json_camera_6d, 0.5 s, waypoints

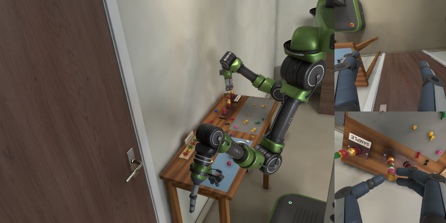R 387 -147 1937, 15 85 51, 0 51 -86, 21, tips 0 -19 129, 12 19 130, -12 19 130. L 134 304 1110, 15 85 51, -63 48 -61, 126, tips 0 75 145, 12 -74 147, -12 -74 147. Base. Camera 1880, -15 -85 -51
{"right": {"position": [0.387, -0.147, 1.937], "rotation": [0.988, -0.131, -0.078, 0.000, 0.514, -0.858], "gripper": 0.021, "thumb": [0.000, -0.019, 0.129], "index": [0.012, 0.019, 0.130], "middle": [-0.012, 0.019, 0.130]}, "left": {"position": [0.134, 0.304, 1.110], "rotation": [0.760, 0.236, -0.605, -0.633, 0.478, -0.609], "gripper": 0.126, "thumb": [0.000, 0.075, 0.145], "index": [0.012, -0.074, 0.147], "middle": [-0.012, -0.074, 0.147]}, "base": [0.000, 0.000, 0.000]}

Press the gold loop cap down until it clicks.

{"right": {"position": [0.388, -0.147, 1.936], "rotation": [0.988, -0.131, -0.079, 0.000, 0.513, -0.858], "gripper": 0.006, "thumb": [0.000, -0.011, 0.129], "index": [0.012, 0.011, 0.130], "middle": [-0.012, 0.011, 0.130]}, "left": {"position": [0.133, 0.304, 1.110], "rotation": [0.760, 0.237, -0.605, -0.633, 0.477, -0.609], "gripper": 0.126, "thumb": [0.000, 0.075, 0.145], "index": [0.012, -0.074, 0.147], "middle": [-0.012, -0.074, 0.147]}, "base": [0.000, 0.000, 0.000]}
